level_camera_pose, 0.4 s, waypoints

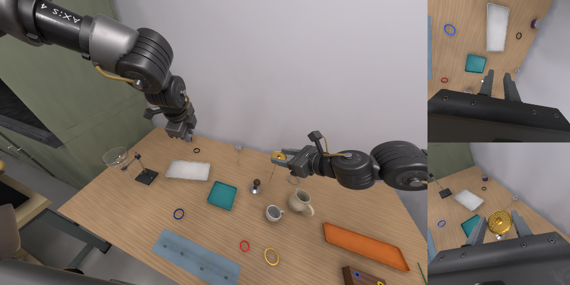R 249 393 369, -43 54 72, 79 -17 60, 54. L -91 324 406, 10 93 36, 23 -38 90, 22. Head 9 41. Camera 711, 0 66 75, 100 0 0
R562598342457554572579483560054 L477581352510593536523462590022 E500500

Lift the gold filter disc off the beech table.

R527598349444551565565478573050 L477581351
